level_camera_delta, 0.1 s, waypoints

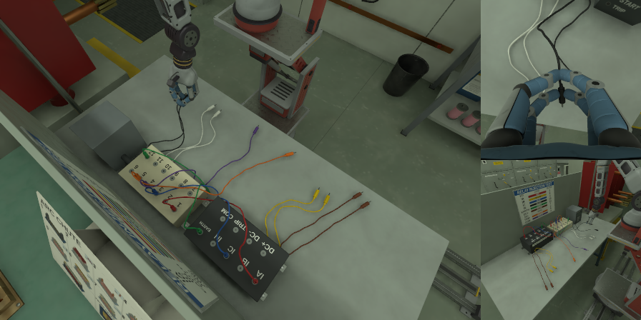R -202 705 608, -16 97 -16, -93 -10 35, 0, tips 18 -6 145, 18 3 146, -18 11 144, -18 -9 144. Base. Camera 830, 1 89 45, 100 -1 0

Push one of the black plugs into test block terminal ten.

R496461420471496521500t500533477i500455461m500457469r500543468
